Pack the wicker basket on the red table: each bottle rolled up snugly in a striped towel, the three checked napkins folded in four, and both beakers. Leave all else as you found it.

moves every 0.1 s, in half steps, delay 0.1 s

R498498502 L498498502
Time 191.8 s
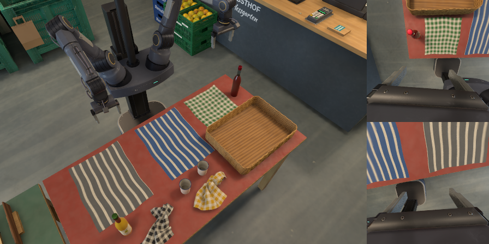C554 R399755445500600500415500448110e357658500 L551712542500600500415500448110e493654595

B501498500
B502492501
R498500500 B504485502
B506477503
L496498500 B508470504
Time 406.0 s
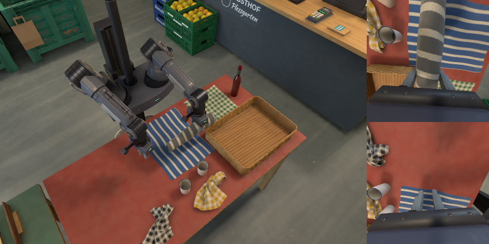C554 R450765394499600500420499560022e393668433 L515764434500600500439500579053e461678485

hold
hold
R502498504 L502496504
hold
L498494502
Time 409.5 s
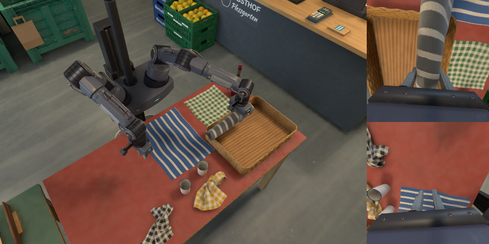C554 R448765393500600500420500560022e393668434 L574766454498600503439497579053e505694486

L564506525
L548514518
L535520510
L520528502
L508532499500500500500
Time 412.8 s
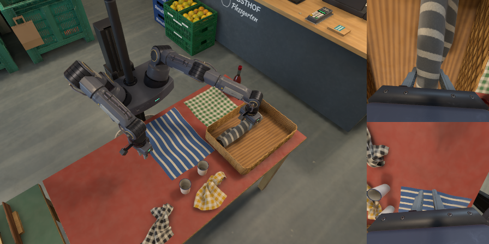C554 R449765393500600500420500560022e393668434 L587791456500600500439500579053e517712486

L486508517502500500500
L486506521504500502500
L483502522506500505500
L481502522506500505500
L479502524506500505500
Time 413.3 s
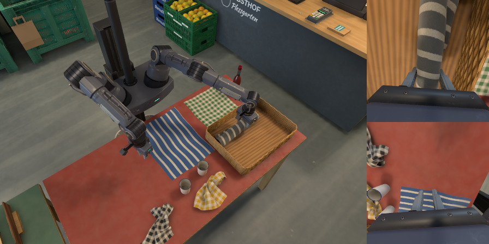C554 R449765393500600500420500560022e393668434 L584795461498600503439496579053e515711485

L481500524506500505500e498494500
L483500524508500505500e502496502
L481500524511500507500
L483500522513500510500
L486500517511500509500
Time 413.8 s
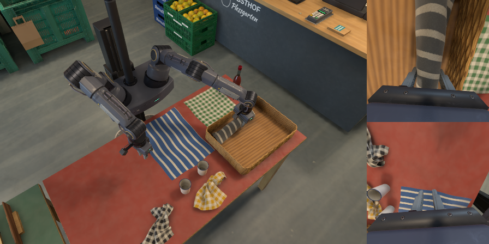C554 R448765393500600500420500560022e393668434 L579796467492599511440486579053e514710485

L490500513509500507500
L495496508
hold
hold
hold
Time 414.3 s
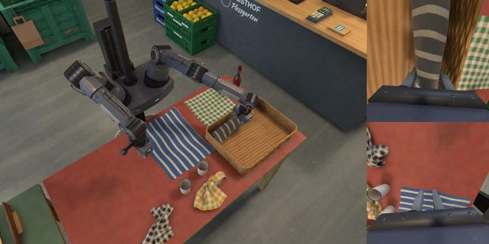C554 R448765393500600500420500560022e393668434 L578797469488598516440480578053e515712485

hold
hold
L498496500
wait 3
L500496502
hold
L498500502
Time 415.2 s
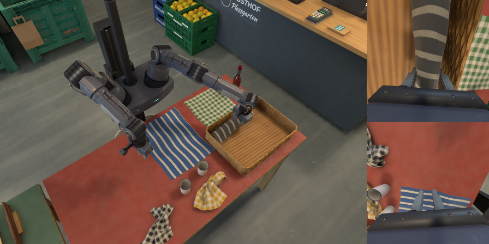C554 R448765393500600500420500560022e393668434 L578798469488598516440480578053e515713485

L496502502
L498504502
L498504502500502502500
L498494502500500500500
hold
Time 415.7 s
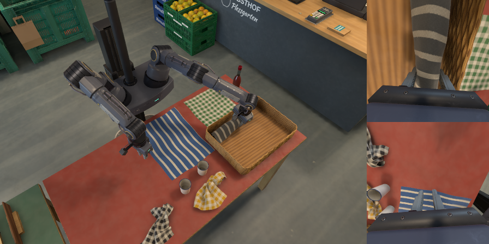C554 R448765393500600500420500560022e393668434 L578798469487598516441479578053e516713485

L498496502500500500500
hold
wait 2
L498496502502500500514
L498500502
hold
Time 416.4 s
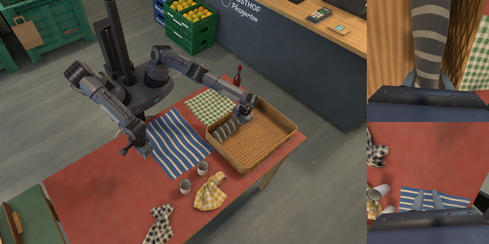C554 R448765393500600500420500560022e393668434 L577798469487598517441479578053e516714484

L498500502
hold
hold
hold
hold
hold
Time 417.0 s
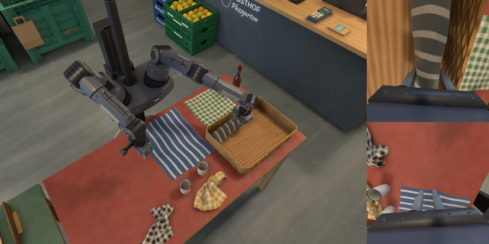C554 R448765393500600500420500560022e393668433 L577799469487598517441479578061e516714485

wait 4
L500498502
hold
hold
L500498502
hold
hold
L500494502
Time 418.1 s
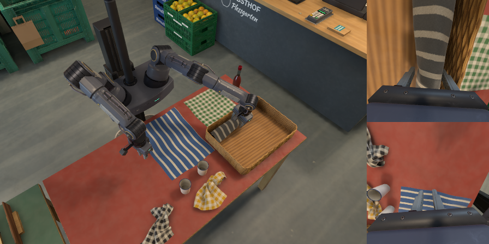C554 R448765393500600500420500560022e393668433 L578799469487598517441479578067e516714485

L500488500
L500480498
L502472496
L502466496
L502462496
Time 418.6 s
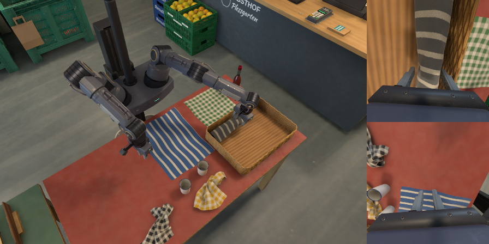C554 R448765393500600500420500560022e393668433 L578793468487598517441479578067e516712485

L502458496498498500500
L500456500498496498500
L495456506496492496500
L490452513494488495500
L486452521493482493500
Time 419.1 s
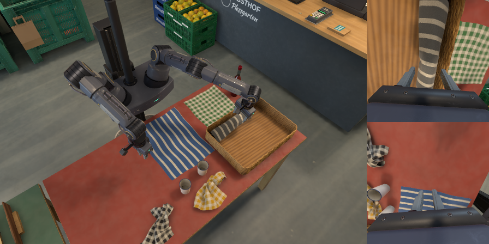C554 R448765393500600500420500560022e393668433 L578781469489598513436483575067e513703486

L481450524491478491500
L479450526489476489500
L479452528489476489500
L481458526491478491500
L486464521493482493500
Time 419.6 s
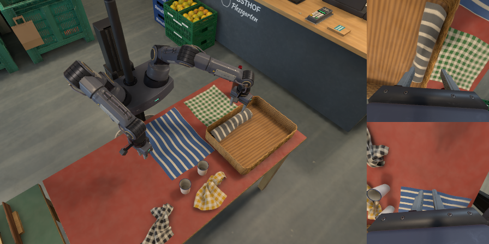C554 R448765393500600500420500560022e393668433 L573769475497600502420496560067e501686489

L488474515495488493500
L493482511496492496500
hold
L500496504
hold
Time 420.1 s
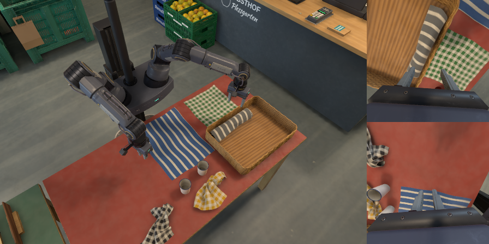C554 R448765393500600500420500560022e393668433 L571765477500600499416500554067e498682491

hold
L493498507498496500534
L488500515496492502500
L481498524490488501500
L472498531486484502500
L465498538481478504500
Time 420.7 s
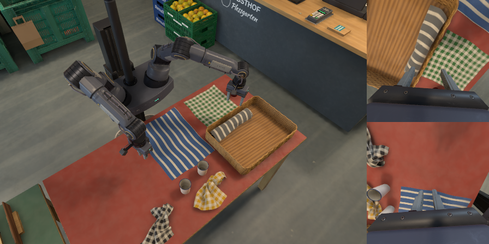C554 R448765393500600500420500560022e393668433 L568765481500600494412503548075e495677494

L463500544479474504500e489456545
L463500546479474504500
L460498548479474504500
L460498548479474504500
L460498548477472505500
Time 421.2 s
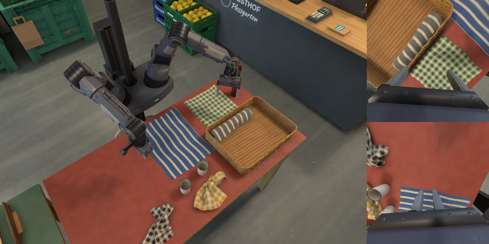C554 R448765393500600500420500560022e393668433 L558765493500597474403506524101e492665508

L462498548479474506500
L462498548479474504500
L462498548479474504500
L462498548479474504500
L466498549479474504500
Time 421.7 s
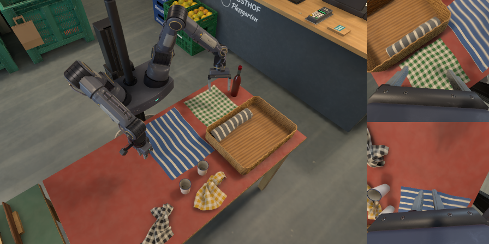C554 R448765393500600500420500560022e393668433 L548765506505589456400505498101e489656526

L473498547478474502500
L485502547478474500500
L499506544480474498500
L515510542481476494500
L529510544479476492500
